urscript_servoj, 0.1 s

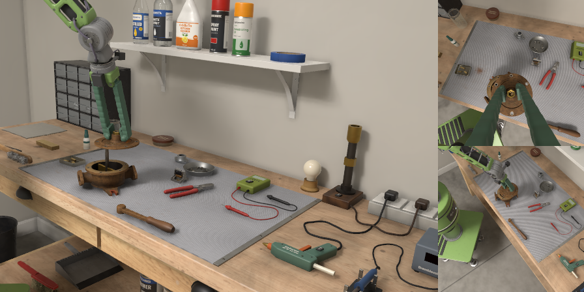R joints -11 25 113 31 35 97, 601 196 189, 13 32 -94, 93 -36 1, 31. Torso joints 105. Camera 756 -1140 549, 12 95 -28, 99 -11 5
servoj([-0.1892, 0.4329, 1.9748, 0.5336, 0.6050, 1.7007])
rq_move(199)
set_torso([0.105])

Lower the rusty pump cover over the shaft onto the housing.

servoj([-0.2364, 0.4231, 2.0052, 0.5554, 0.6046, 1.6499])
rq_move(255)
